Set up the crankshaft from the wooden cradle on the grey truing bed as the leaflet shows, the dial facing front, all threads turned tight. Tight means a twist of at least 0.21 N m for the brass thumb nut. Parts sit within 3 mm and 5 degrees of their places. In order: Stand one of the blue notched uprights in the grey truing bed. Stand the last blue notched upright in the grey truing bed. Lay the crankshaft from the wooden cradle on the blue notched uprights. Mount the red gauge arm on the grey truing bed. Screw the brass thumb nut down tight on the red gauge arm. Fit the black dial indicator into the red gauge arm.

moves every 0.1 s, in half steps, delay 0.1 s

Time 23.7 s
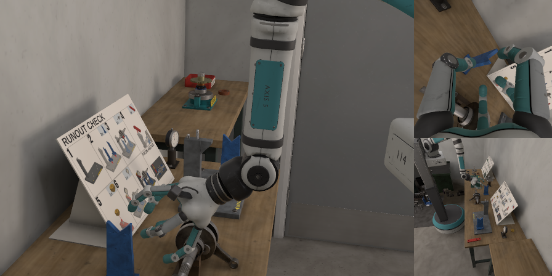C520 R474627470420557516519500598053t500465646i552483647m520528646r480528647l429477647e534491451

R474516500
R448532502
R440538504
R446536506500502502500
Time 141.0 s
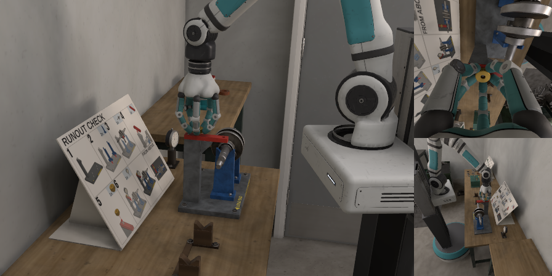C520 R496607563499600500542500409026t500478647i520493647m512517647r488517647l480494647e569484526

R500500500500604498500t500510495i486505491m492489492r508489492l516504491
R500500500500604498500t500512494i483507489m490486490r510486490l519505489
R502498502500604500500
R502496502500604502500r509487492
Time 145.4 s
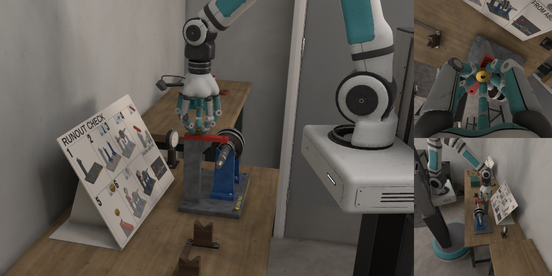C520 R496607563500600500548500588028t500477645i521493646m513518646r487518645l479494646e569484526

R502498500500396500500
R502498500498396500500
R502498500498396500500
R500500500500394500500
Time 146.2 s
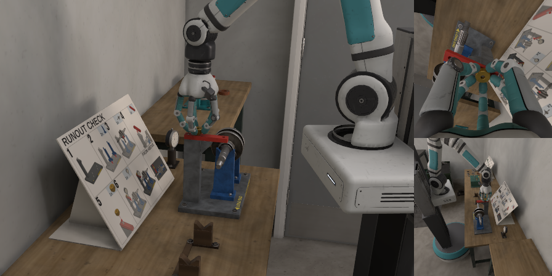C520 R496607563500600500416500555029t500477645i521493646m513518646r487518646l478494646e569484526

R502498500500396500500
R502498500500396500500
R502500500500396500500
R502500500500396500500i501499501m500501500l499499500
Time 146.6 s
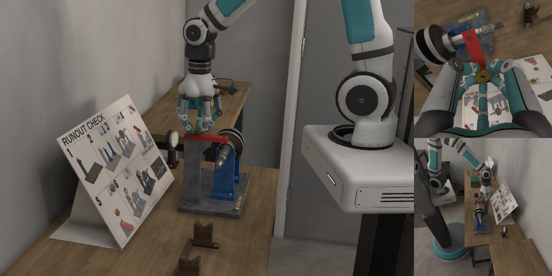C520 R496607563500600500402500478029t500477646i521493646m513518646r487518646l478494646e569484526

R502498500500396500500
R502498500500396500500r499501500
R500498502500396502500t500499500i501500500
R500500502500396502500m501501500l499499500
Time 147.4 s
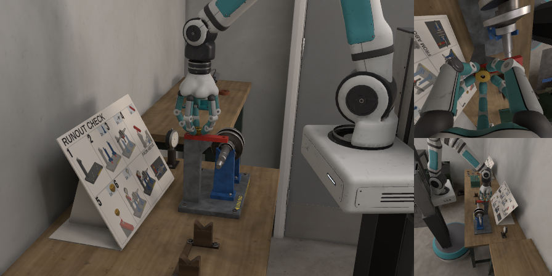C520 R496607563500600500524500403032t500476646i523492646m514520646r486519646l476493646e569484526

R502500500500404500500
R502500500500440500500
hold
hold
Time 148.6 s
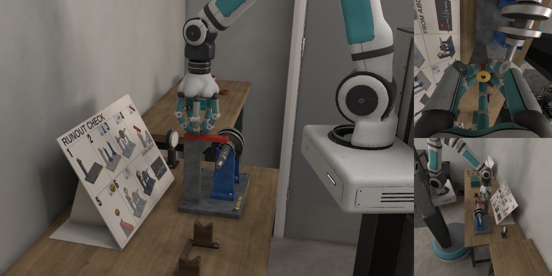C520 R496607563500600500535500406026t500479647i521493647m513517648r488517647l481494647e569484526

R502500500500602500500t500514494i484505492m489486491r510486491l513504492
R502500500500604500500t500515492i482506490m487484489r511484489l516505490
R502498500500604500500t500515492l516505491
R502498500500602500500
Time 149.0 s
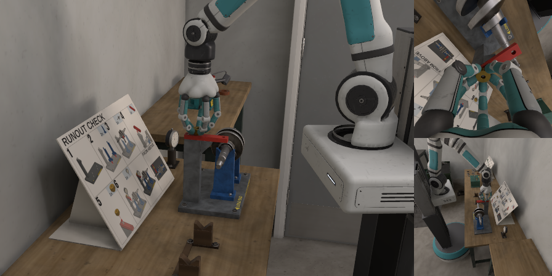C520 R496607563500600500468500405023t500480647i519494646m512516647r488516646l482494646e569484526

R500498500500602500500r512486490
R500498500500584500500
R502498500500556500500
R502498500500540500500t500512494i486504493m490487491r510488492l512504494
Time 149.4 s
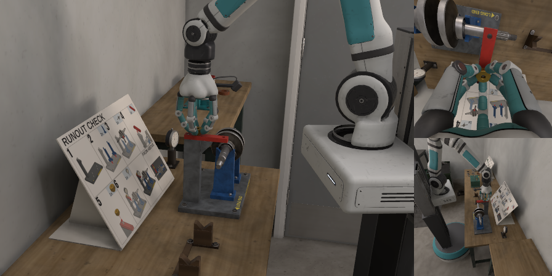C520 R496607563500600500413500451023t500481647i519494646m512516647r488516646l482494645e569484526

R500498500500534500500t500510495i488503495m491489493r509490494l510503495
R500498500500534500500
R502498500500534502500t500511495i488503494
R502498500500532502500t500512494i487504493m491488492r509489493l511503494
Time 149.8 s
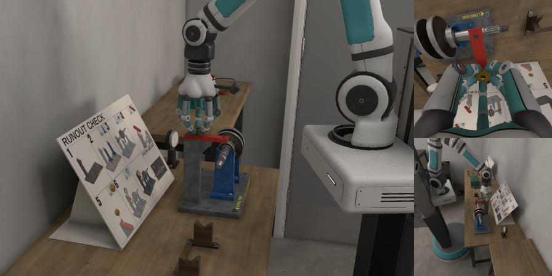C520 R496607563500600500403500478023t500480647i519494647m512516647r488516647l482494646e569484526

R500500500500532500500
R500500500500534500500
R500498500500534500500i487504493m490488492r510488492l512503494
R500498500500534500500t500514493i485505492m489486491r511487491l514504493
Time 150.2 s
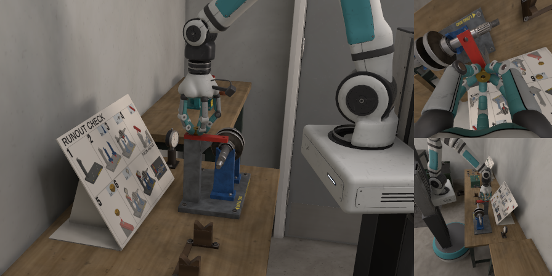C520 R496607563500600500400500503023t500480647i519494646m512515647r488516647l481494646e569484526

R500500500500534500500
R502498500500538500500t500515492i483505490m488485489r512486489l516504491
R500498500500562500500
R500500500500586500500
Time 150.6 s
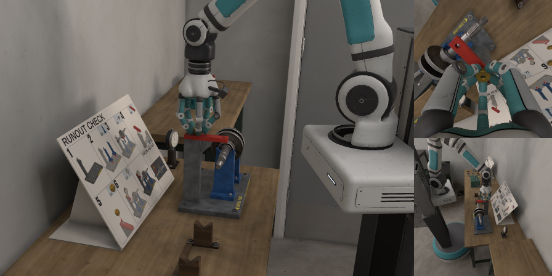C520 R496607563500600500405500530023t500481647i518494646m512515647r488516647l482494646e569484526

R502498500500574500500r512486490
R502498500500550500500
R500498500500536500500
R500498500500534500500
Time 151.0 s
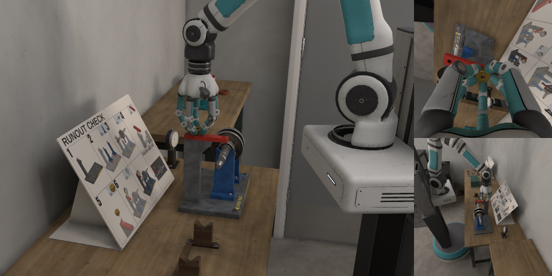C520 R496607563500600500433500574023t500481647i518494646m512515647r489516646l482494646e569484526

R500498500500534502500
R500498500500534502500
R500498500500540500500
R500498500500550500500
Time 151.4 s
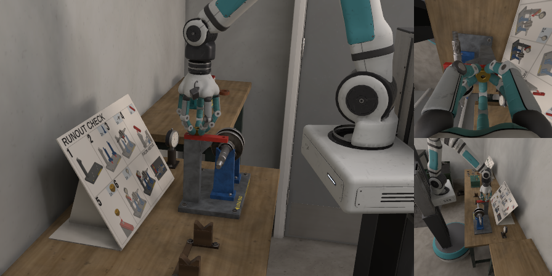C520 R496607563499600499454500589023t500481647i518493646m512515647r489516646l482494646e569484526

R500498500500558500500
R502498500500560500500i484506491m487486489l516503491
R500498500500560500500
R500498500500560500500
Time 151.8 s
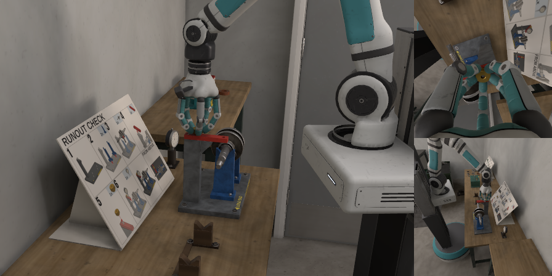C520 R496607563500600499500501600023t500481647i518493646m512515647r489516646l482495646e569484526

R502498500500560500500
R502498500500560500500i485509491m484488489r509484490l517499491
R502498500500560500500
R502498500500560500500i487512491m481490489r506482490l518496491
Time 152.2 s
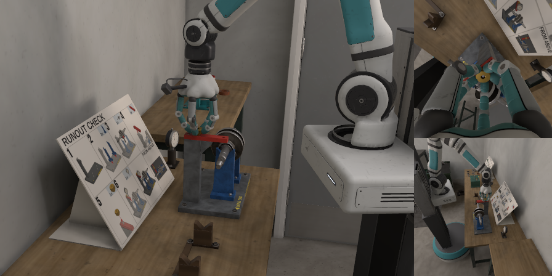C520 R496608563500600499539501592023t500481647i517491646m515513646r492518646l481498646e569484526

R502498500500560500500
R502498500500560500500i487514491r504481490l519493491
R502498500500562500500
R502498502500562500500i489517491m481490489r501478490l517498491
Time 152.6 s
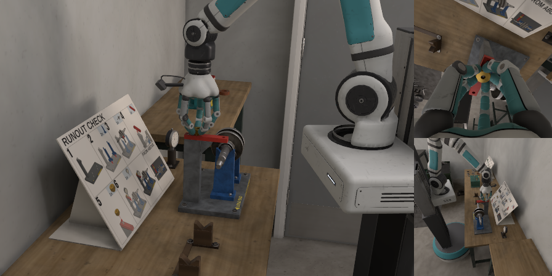C520 R496608563499600499575501567023t500481647i516490646m514514647r494519646l482494645e569484526

R502498500500552500500
R506498498500536498500i492517492r498475489l515508490
R506498496500524500500i491511493r497474489l516509490
R506498496500522500500
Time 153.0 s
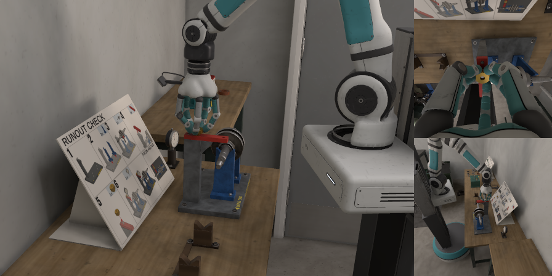C520 R496608563500600500593501535022t500482646i516495645m513513646r495521646l482489646e568484526

R506498496500522500500t501512493i492511494m481493490l516507491
R506498496500522498500
R506498496500522498500
R504498496500522500500t501513493i492506495m480494491l517508490
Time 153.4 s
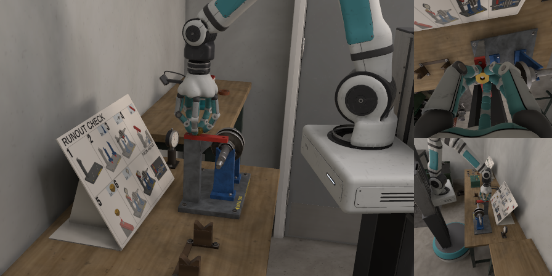C520 R496608563499600500598501521022t500482646i517498645m513512646r496521646l481491646e569484526

R504498494500524500500t501513493i492504495
R504498494498524500500
R504500494498522500500t501512493i493503496m480495491l520507489
R504500494500522500500
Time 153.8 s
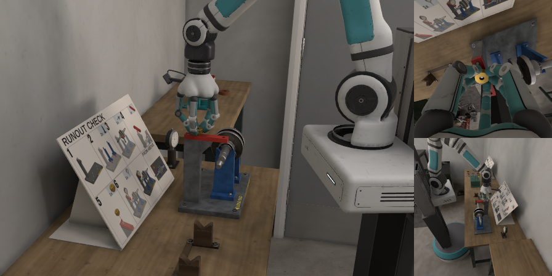C520 R496607564499600500600501506021t500482646i516498645m511514646r496520646l479493646e569484526

R502500494500532498500
R502500494500548498500t501514493i491506495m483492490
R502500494500542500500
R500498498500492500500
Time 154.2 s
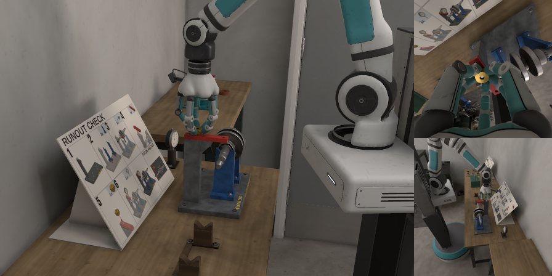C520 R496607564500600500597500477022t500481646i516494645m512513646r495520646l479495646e569484526

Rt501514493m481494490l521503488
hold
hold
hold
R502500494500492500500t501511494i493505496m488492492r500480491l517505491
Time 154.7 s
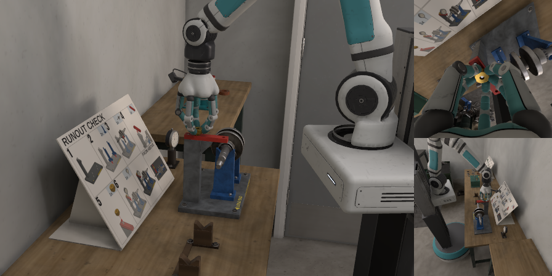C520 R496607564500600500599500485022t500482647i516496645m511514646r494520646l479494646e569484526

R502500492500480500500t500504498i497502498m494498497r501493497l507502497
R502500492500462500500t500499500i500500499m500501500r500501500l499500500
R502500492500442500500i500499500
R502500494498424500500i500499500r499501500
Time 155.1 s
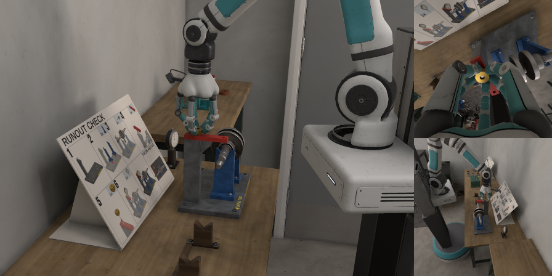C520 R496607563500600500600500501024t500481647i518496646m512515646r493520646l479493646e569484526

R502500496498410500500t500500499i499499500m500500499l498500500
R502500498500404500500t500498499i500498499m501500499r498502500l497499500
R502500498500402500500t500496499i501498499m503501499r498503500l496499500
R502500498500404500500i502498498r498502500l498499500
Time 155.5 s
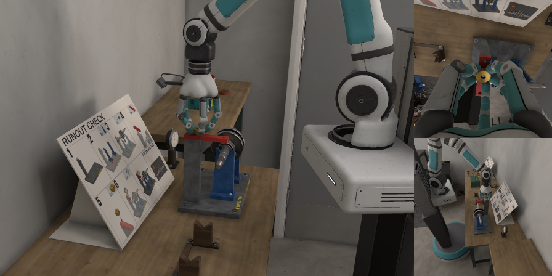C520 R496607563500600500574500567029t500478646i521495646m513518646r492522646l477493646e569484526

R502500500500412500500t500498500m502501499
R502498500500446500500i500499500l502500500
R502498500500482500500i500500501m500501500r499499500
Ri501499501m500501501r497498500l501500500
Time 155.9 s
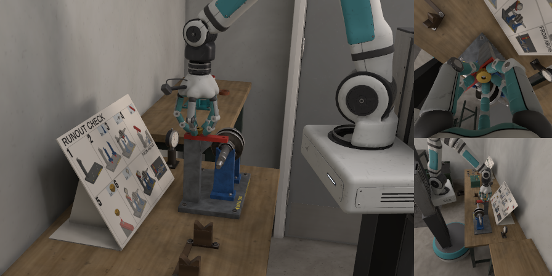C520 R496608562500600500532500595033t500475646i522493645m515519646r491523646l475492646e569484526

Ri501499501r496498500
Rt500501500i500499501m499501501r497496500l501500500
R500500502500502500500t500504500i497501501m497497500r500494500l504501500
R500500502500504500500i496501500
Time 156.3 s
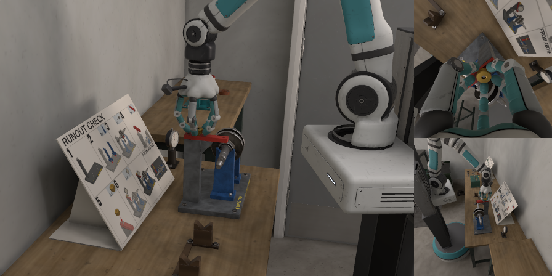C520 R496608562500600500531500595033t500476646i523493646m515520647r487521646l477493646e569484526

R502498500500506500500t500504500i495502500m497496500r502496500l504501500
R502498500500510500500t500504500i495502500m497496500r500500499l504501500
R502498500500516500500t500504500i500500499m500500499r500501499l504501500
R502498500500524500500t500501500i497501499m498498499r502497499l501500500
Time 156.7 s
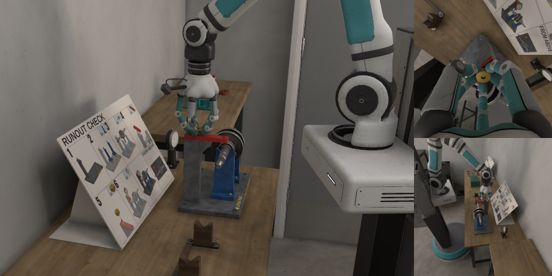C520 R496608563500600500536500593026t500480647i520493647m513517647r487518647l480494647e569484526

R502500500500536500500t500506496i490504494m493491494r507490495l509502495
R502500500500546500500t500511493i482507490m487484490r511484491l516505490
R502498500500552500500t500514492i478508487m484482487r513482488l520506488
R502498500500554502500i480510487m483484487r511482488l520504488
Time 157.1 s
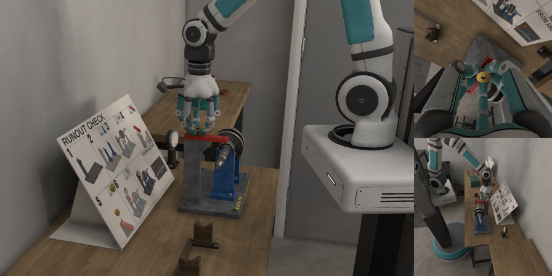C520 R496608563500600500563500578023t500482646i518492646m515514646r490517646l482496646e569484526

R502498500500552502500i481512488m481486487r509481488l520501488
R502498500500552500500i483514488m479488488r507479488l521499488
R502498500500554500500i484516489r505478489l520498489
R502496500500552500500i485518489m477489488r502476489l520496490
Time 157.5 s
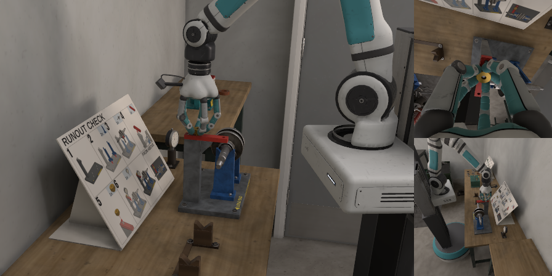C520 R496608562500600500588500548023t500482646i515488645m516512646r495520646l482498645e569484526

R504496500500538500500i487521489m477491488r500475488l521495489
R502498500500492500500i489523489m476492488r499473488l522493489
Ri489524489r498473488l523491489
Rm475492487r498472487l523491488
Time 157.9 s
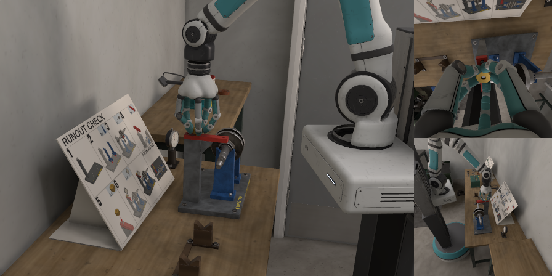C520 R496608563500600500593500536023t500482645i513487645m516512646r495520646l481498645e568484526

hold
hold
Rt501512493i495519494m480495491r504478489l517494492
Rt501500500i503516499m484499495r501486494l504497499
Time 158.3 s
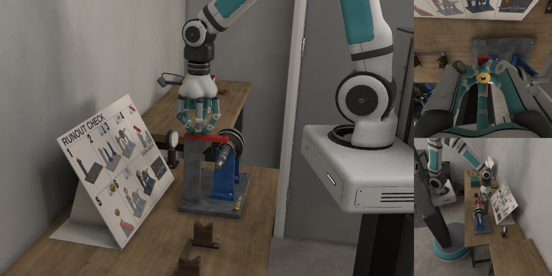C520 R496608563500600500592500539023t500483645i513489645m515513646r486516647l485489645e568484526

Rt500475508i534498508m504518505r488510505l462491510
Rt500451507i575476498m528545505r473538505l422482501
Rt500440502i583467488m538550502r469549503l413482489
Rt500456496i560476482r472545497l438488482
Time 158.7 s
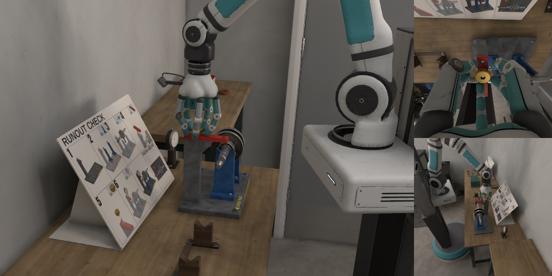C520 R496608563500600500592500538057t500460653i545490654m518531651r475524651l456477654e569484526

Rt500474494m518522494r483530494
Rt500487496i512495492m509511495r491516494l487498491
Ri511496491l492498493
Rt500496498l493498493
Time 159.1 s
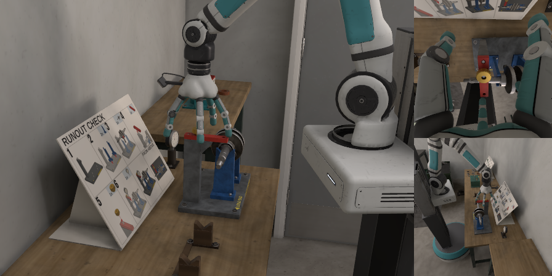C520 R496608563500600500593500538156t500413648i604466636m550570648r449569648l395466636e568484526

R502494500t500504499m500499499r501500499l494498495
R502474500t500510500m497496500r503496500
R502452506500498500500t500513500m495493500r505493500
R502448528502484496500t500511500m494492500r506492500
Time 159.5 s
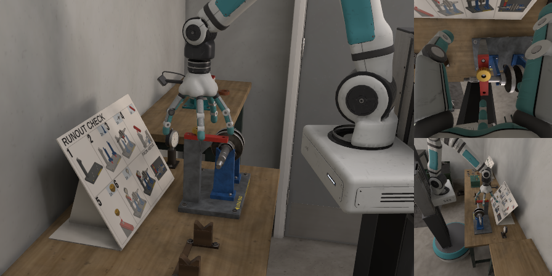C520 R496605563500600500593500538156t500415647i613463629m551570647r449571647l387463629e570483525

R500456554504470490500t500507500m494492500r506492500
R498470568506458484500t500504500m494492500r506492500
R496480568506448482500t500503500m494491500r506491500
R496488564504446480500t500504500m493491500r507491500
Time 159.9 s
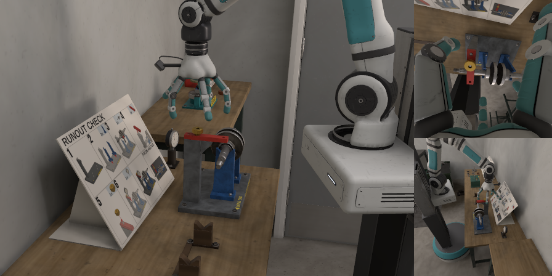C520 R496596573506600504582493556132t500427647i613463629m544560647r456561647l387463629e569484527

R496492560504446480500t500506500m493491500r507490500
R494494560502444480500t500507500m493491500r507491500
R492498560502444480500t500508500m493490500r507491500
R490504560500446480500t500508500m493490500r507491500
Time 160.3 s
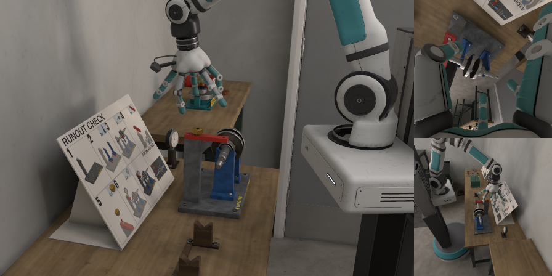C520 R495594586518598511550482585110t500433647i613463629m536549647r464550647l387463629e561487533

R488508562500446480500t500508500m493490500r507490500
R484512562500444482500t500508500m493490500r507490500
R482518560498444482500t500508500m493490500r507490500
R480524556498446482500t500509500m497496500r506491500
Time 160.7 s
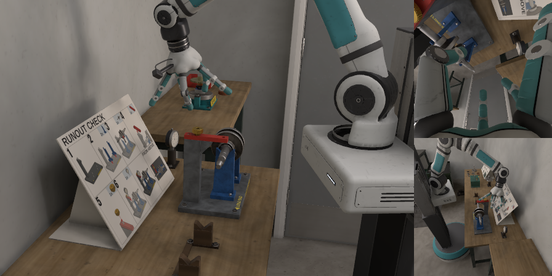C520 R491596601526595520507477597085t500443647i613463629m527538647r472539647l387463629e553492539

R478528554500446482500t500510500m497496500r503496500
R476532548500444482500t500511500m498497500r502497500
R476534542500444482500t500511500
R476534538502444482500t500503499m498497499r502496499
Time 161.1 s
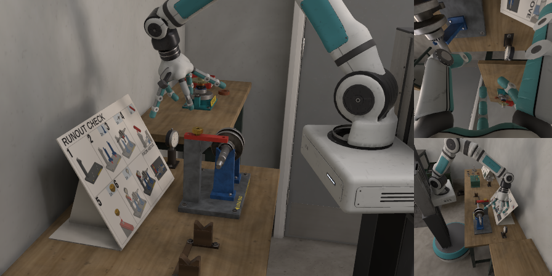C520 R485603614529590532458482589064t500457647i613463629m523531647r477531647l387463629e542500546

R476536536502444482500t500506498i498501502m495493498r505493498l502501502
R474540534502444480500t500503500i500500499m500499500r501500500l500501500
R474544534502446480500t500505499i499500500m499498499r501499499l501500501
R472544532502454482500t500500501i501499499m502503501r498503501l499500499
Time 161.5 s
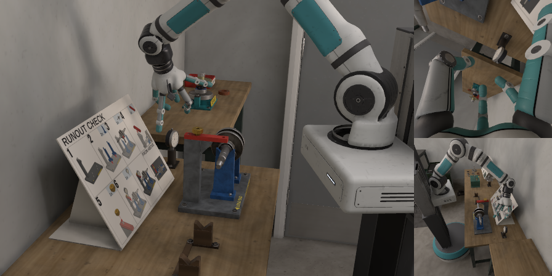C520 R479612623526586544423491563053t500463646i611464630m520527646r480527646l388464630e536507549

R474542528504462484500
R480534520504472490500r498502501
R488524512502484494500l498499498
R496512506
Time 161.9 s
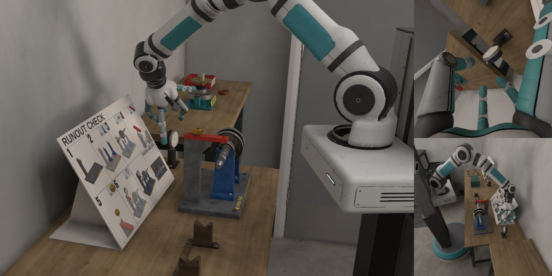C520 R474620628523582552409499542057t500463647i613463629m521529646r479529646l389464631e532512551

R500502502
Rl499500499
hold
hold
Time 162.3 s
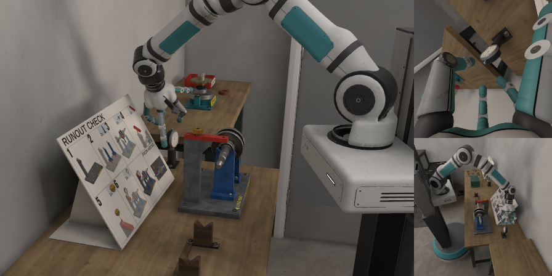C520 R473622630522582553408499540057t500463647i613463629m521529647r478530647l387463629e531513552

hold
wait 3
R506528504500498500500t500504500m498497500r502497500
R510560510t500505500m497496500r503496500
R512570514t500505500
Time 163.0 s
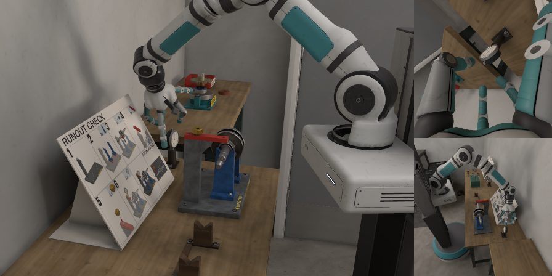C520 R473624630522582553408499539056t500464647i613463629m521529647r479529647l387464629e530514553

R510560514t500505500m497496500r503496500
R508546510t500505500m497496500r503496500
R506528506t500505500m497496500r503496500
R504512504502500500500t500505500i500501500m497496500r503496500
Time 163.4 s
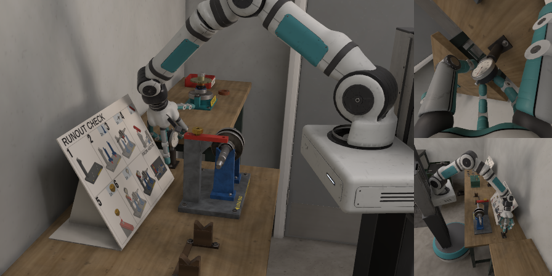C520 R475638633522582553408500539044t500470647i613462629m518524647r482524647l387464629e527522557

Rt500505500m497496500r503496500
Rt500505500m497496500r503496500
R500496498500500500500t500505500m497496500r503496500
Rt500505500m497496500r503496500
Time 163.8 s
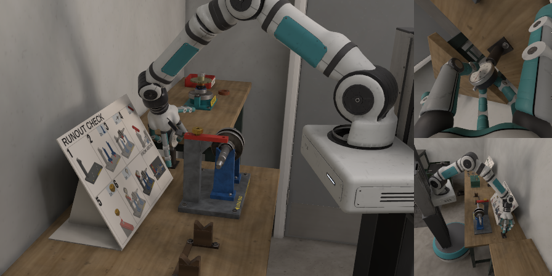C520 R475640634522582553408500539032t500476647i610463632m514520647r485520647l387464629e526523557

Rt500505500m497495500r503496500
Rt500505500m498497500r503496500
Rt500502499m499498499r501499499
Rt500509494i502500498m495493495r505493495l503501503
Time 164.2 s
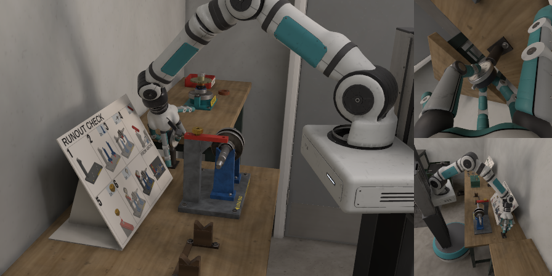C520 R475640633522582553408500539024t500481648i609464632m512517648r488517648l387464629e526523557

Rt500517490i499501501m491487491r509487491l506502505
R502494500t500521487i496502503m489484489r511484489
R502486500i495502504r509484490l506502505
R502472498i495501504m492485491l506502505
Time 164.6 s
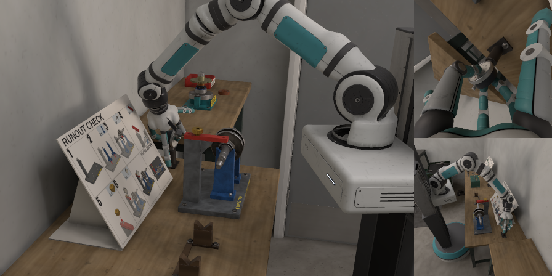C520 R475640634523582553408500539020t500482646i606466635m509516646r491516646l392465633e526523557

R502462498t500520487m493485491r506484491l506502505
R502450498i499500500m494485491l506502504
R502444498i499500500r505484491l507502504
R502450498m495484491l506502504
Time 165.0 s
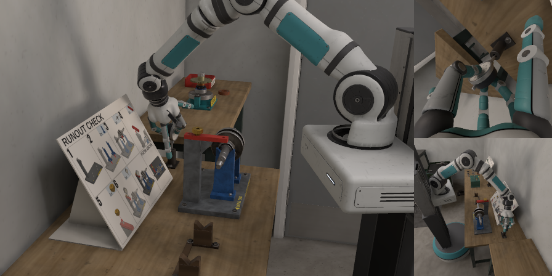C520 R475632634522582553408500539019t500482646i600467640m509515645r491515645l398467639e529519556

R502462498i496502503r505483491l507502504
R502478498i494502504l506502503
hold
Ri499501501m496484492r504483491l504501502
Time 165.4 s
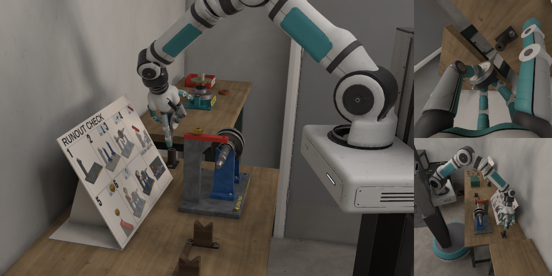C520 R475624633522582553408500539019t500482646i596469643m509515645r491515645l407470644e531515554

R502496500
R502492496
R508476484i502499499r503483491
R516456470500498500500
